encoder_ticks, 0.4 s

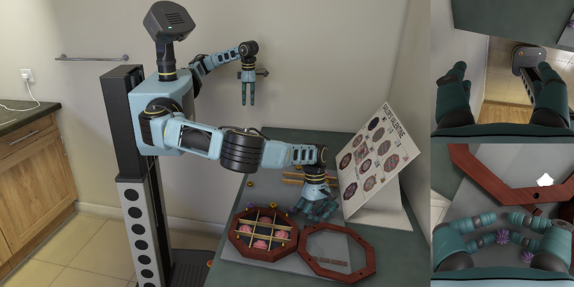R joints 91 35 -112 84 -99 75 27, 543 -223 6, 10 -21 -97, -90 -43 0, 13, tips 19 -15 107, 19 14 107, -19 18 108, -19 -18 108. L joints 116 94 -92 130 -76 109 -52, 321 360 221, 0 0 -100, 0 -100 0, 112, tips 19 66 131, 19 -66 131, -19 -66 131, -19 66 131. Torso joints 686. Base. Camera 330 -999 662, -11 89 -44, 99 11 -4
3087,2442,771,3004,916,2896,2355,13,19,-15,107,19,14,107,-19,18,108,-19,-18,108,3362,3123,1000,3525,1181,3288,1452,112,19,66,131,19,-66,131,-19,-66,131,-19,66,131,686,0,0,2048

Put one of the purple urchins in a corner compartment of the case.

3111,2460,779,3031,924,2921,2356,12,19,-15,107,19,13,107,-19,14,107,-19,-14,107,3363,3124,1001,3526,1181,3289,1453,112,19,66,131,19,-66,132,-19,-66,131,-19,66,131,686,0,0,2048
